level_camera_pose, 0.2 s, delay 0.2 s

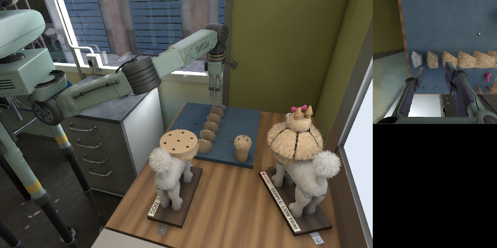R 99 481 913, 0 100 -1, -32 -1 -95, 46. Base. Camera 631, -4 57 82, 100 7 0
R525620478500600499468499405046 B500500500

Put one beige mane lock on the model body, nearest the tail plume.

R525629480500600500469500405046
